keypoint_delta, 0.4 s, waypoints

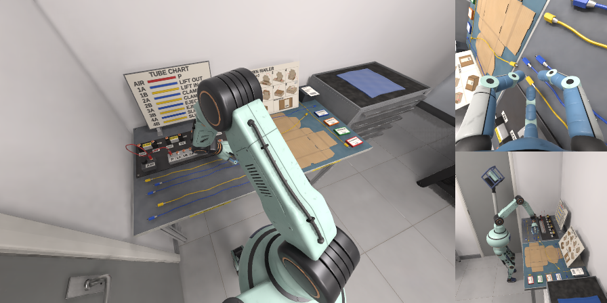R 61 650 470, 69 67 27, -63 74 -24, 26, tips 0 -21 146, 18 11 147, -19 10 146. Base. Head -20 53. Camera 709, 0 80 60, 100 0 0

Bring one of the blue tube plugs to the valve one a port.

R541534488502495504498502501i500500500m500501500
